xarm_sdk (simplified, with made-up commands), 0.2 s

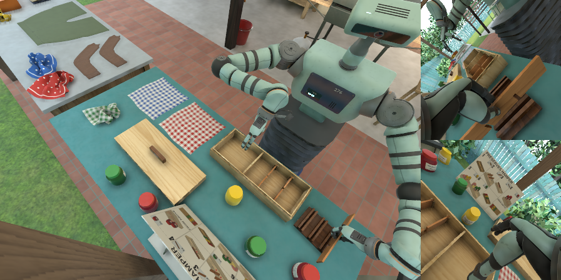R 456 -104 980, 0 0 -100, 100 0 0, 81, tips 13 -10 103, 18 89 104, 3 90 105. L 494 358 866, 0 0 -100, 11 99 0, 0, tips 13 -31 103, 18 -43 105, 3 -43 105. Base. Camera 934 40 1646, -44 -33 -83, -68 73 7
right.set_servo_cartesian([455.7, -103.8, 979.6, -179.9, 0.1, 90.0])
right.set_gripper_position(850)
right.move_thumb(12.6, -10.3, 103.3)
right.move_index(17.8, 89.0, 104.3)
right.move_middle(3.4, 89.6, 105.3)
left.set_servo_cartesian([494.2, 358.1, 866.1, -180.0, 0.0, 173.5])
left.set_gripper_position(0)
left.move_thumb(12.7, -31.0, 103.5)
left.move_index(17.6, -43.1, 104.8)
left.move_middle(2.8, -43.5, 104.9)
base.move(0.0, 0.0, 0.0)

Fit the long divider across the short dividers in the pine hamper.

right.set_servo_cartesian([455.6, -103.9, 979.6, -179.9, 0.1, 90.0])
left.set_servo_cartesian([492.2, 353.8, 892.3, -179.9, -0.1, 173.7])
left.set_gripper_position(1)
left.move_thumb(17.8, -63.9, 84.5)
left.move_index(16.0, -21.0, 91.7)
left.move_middle(4.4, -31.5, 98.3)
